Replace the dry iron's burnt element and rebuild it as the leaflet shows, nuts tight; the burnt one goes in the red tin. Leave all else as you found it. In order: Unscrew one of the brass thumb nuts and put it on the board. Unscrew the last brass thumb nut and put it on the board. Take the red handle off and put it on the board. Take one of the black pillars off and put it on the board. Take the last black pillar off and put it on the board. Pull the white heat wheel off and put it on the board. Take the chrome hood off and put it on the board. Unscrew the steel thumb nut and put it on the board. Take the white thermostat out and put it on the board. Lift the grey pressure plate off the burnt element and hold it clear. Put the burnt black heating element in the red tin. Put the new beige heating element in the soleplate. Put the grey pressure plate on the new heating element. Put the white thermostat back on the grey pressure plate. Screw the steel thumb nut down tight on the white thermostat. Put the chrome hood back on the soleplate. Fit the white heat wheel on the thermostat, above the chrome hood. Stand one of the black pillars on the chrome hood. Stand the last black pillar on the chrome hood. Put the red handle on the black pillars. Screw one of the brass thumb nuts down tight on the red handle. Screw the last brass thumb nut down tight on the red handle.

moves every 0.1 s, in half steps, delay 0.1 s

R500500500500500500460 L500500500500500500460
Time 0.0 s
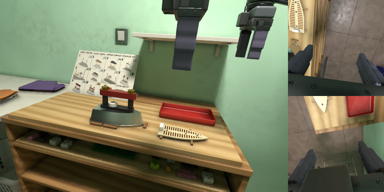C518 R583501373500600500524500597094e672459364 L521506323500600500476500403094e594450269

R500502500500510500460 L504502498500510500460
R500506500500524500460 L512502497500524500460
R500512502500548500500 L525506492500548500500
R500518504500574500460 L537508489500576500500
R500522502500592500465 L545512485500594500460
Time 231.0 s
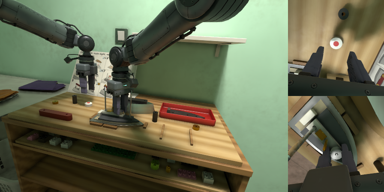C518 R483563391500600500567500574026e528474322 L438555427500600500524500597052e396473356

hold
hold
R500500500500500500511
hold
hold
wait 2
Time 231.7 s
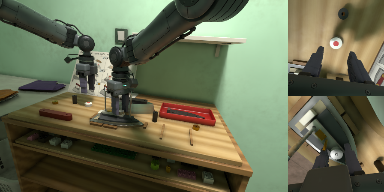C518 R483563391500600500567500574037e528474322 L438555427500600500524500597052e396473356

hold
R500492500
R502478500
R502464500
R500450500
R503448512500496500500
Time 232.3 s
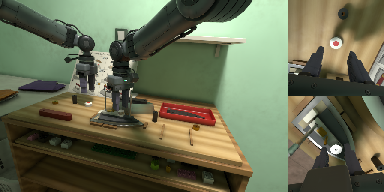C518 R483557391500600500567500574037e528474320 L438555427500600500524500597052e396473356

R508460529500488500500
R517476547500478498512
R521492564500472500500
R525502572498468500500
R525504574500466500500
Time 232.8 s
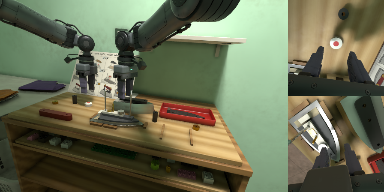C518 R488550404500600500550500587037e526472329 L438555427500600500524500597052e396473356

R525504572500466500500
R527504570500468500500
R522504562500474500500
R515504543500482500500
R508502523500488500500
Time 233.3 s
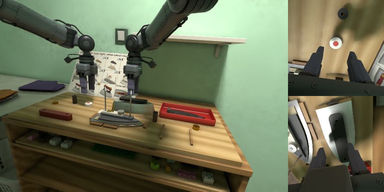C518 R494551421500600499527500596049e527466346 L438554427500600500524500597052e396473356

R503500508
hold
hold
R500512500 L500520500
R500526502502502500500 L500546500
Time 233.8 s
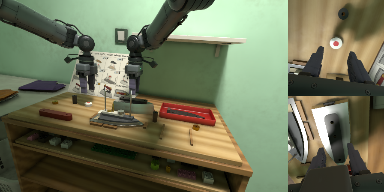C518 R494552423500600500523500597049e527464349 L438555427500600500523500597052e396473356

R500538502 L498568500
R500542500 L498578498
R500532498 L498560500
R500518500 L500534500
R500508500 L500514500
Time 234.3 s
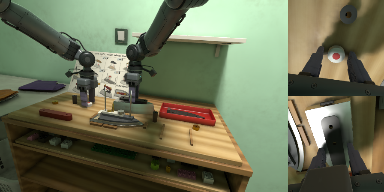C518 R494561423500600500524500597049e525462353 L438572427500600500523500597052e396471364

R500502500
hold
R500500500500500500460 L500500500500500500460
R500500500500500500460 L500500500500500500460
R500500500500500500460 L502498500500500500460
hold
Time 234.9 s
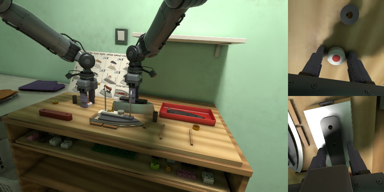C518 R494561423500600500524500597049e525462353 L438573427500600500524500597049e396471364

L500500500500500500460
L498500500500500500490
L500500500500500500490
R500500500500500500460 L500500500500500500490
hold
